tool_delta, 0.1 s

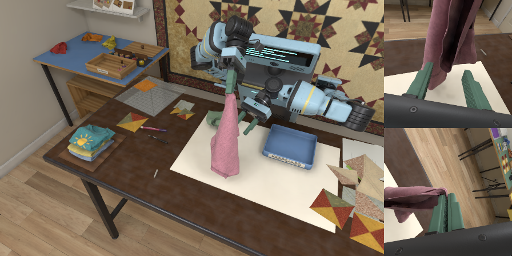R 116 455 672, -16 66 -73, -47 -71 -53, 3. L 184 669 725, -64 51 -57, -65 2 76, 47. Base. Camera 900, -1 68 74, 100 1 0

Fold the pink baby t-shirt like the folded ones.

R500500500500500500503 L499500518500500500500
